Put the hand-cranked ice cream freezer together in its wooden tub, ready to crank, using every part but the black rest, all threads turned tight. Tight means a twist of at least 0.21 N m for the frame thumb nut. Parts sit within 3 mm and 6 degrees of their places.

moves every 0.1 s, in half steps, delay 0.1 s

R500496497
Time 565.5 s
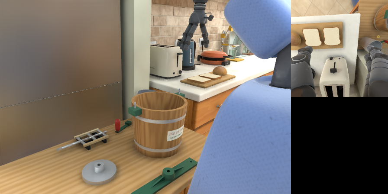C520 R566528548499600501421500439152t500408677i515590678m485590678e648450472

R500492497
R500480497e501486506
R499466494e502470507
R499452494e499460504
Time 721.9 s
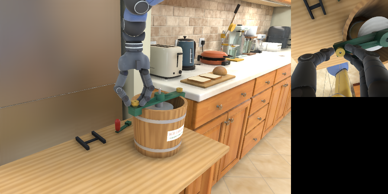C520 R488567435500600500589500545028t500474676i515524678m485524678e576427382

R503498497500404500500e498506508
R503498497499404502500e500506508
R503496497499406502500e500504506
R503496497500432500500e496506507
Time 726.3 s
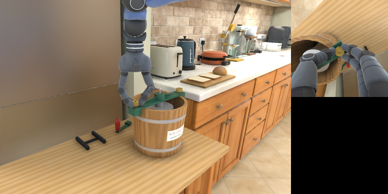C520 R489567434500600500400500497013t500478676i515513678m485515678e594456409

R501496496500498500500e498508506
hold
hold
hold
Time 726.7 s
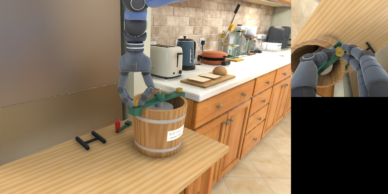C520 R489567434500600499400500507013t500479676i515514678m485515678e594455408

hold
R501494496t500522491i500483493m500482493
Rt500510496i500492497m500492497
Rt500499500i500501500m500501500
R501494496t500498500i500502500m500502500
Rt500497500i500502500m500503500
R501492496t500497500i500503500m500503500
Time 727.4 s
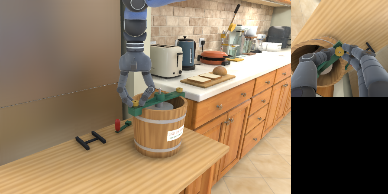C520 R489567434500600499400500507018t500476677i515516679m485517678e594455408

R501474498t500491499i500514499m500511499
R499452502t500492500i500514499m500514499
R496438522502504501500t500496500i500510500m500510500
R492438547502508501500i500504500m500504500
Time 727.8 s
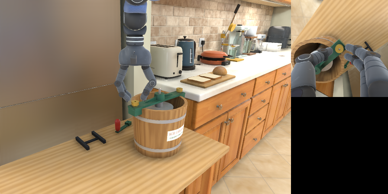C520 R489560435500600499400500507037t500468676i515528678m485528677e594452406

R486460577501510498500
R481484596501514498500
R479502604500514500500
R481512605502514501500
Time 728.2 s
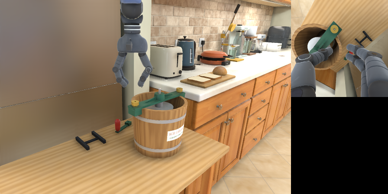C520 R485554456500600499401501517038t500469677i515530678m485530678e582449405

R484522601502516501500
R482530599502516501500
R483540597504514501500
R484550591504514501500
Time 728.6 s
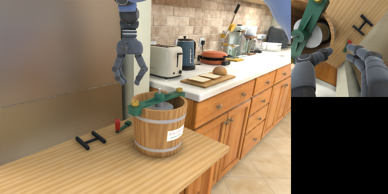C520 R481559476500600498404501527038t500469677i515530678m485530678e571453409

R486564583504514501500
R486574575504514501500
R489584563502516501500
R493590550502516501500
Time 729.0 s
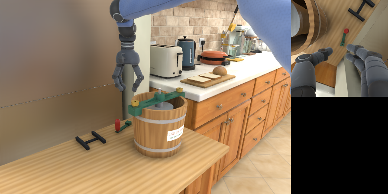C520 R478574494500600499407501537038t500469677i515530678m485530678e558464415

R497592534504514501500
R499588520504512501500
R500570508501510502500
R499550502501508502500
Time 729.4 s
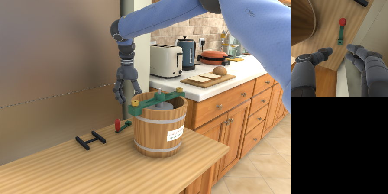C520 R476594501501600499411501546038t500469677i515530678m485530678e552477421

R501524498
R501506496
hold
hold
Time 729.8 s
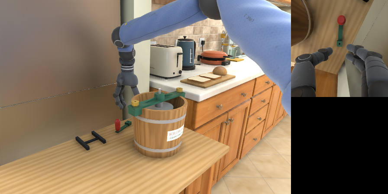C520 R476599502500600500413500548038t500469677i515530678m485530678e553481423

R504518499
R506540502
R504556501500502500500
R501556498
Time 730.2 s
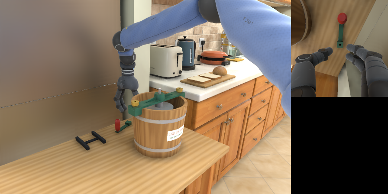C520 R477605502500600500413500549038t500469677i515530678m485530678e553484424

R503556497
R501550496
R501540496
R501528496
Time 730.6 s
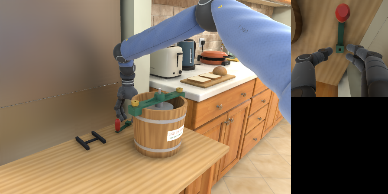C520 R477618502500600500413500549038t500469677i515530678m485530678e552490427

R503512497
hold
hold
hold
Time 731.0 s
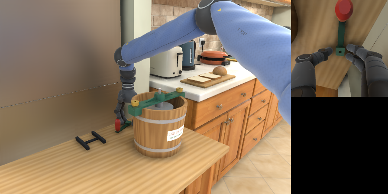C520 R477621502500600500413500549038t500469677i515530678m485530678e552492428

R501496498
hold
Rt500505500i500495500m500496500
R501496498
R499496498t500505500m500496500
Rt500505500i500495500m500496500
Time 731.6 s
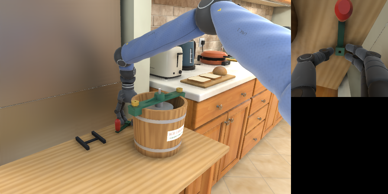C520 R477621502500600500413500549031t500473676i515526678m485527678e552492428

Rt500505500i500495500m500496500
Rt500505500i500495500m500496500
Rt500500501i500499500m500496500
Rt500499500m500500501
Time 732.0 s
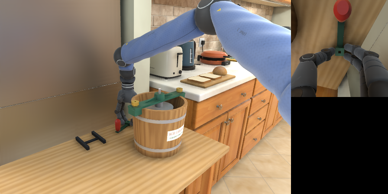C520 R476621502500600500413500549023t500477677i515522678m485523678e552492428

Rt500510496i500493497m500495498
Rt500520492i500486495m500488496
Rt500526489i500480493m500481493
hold
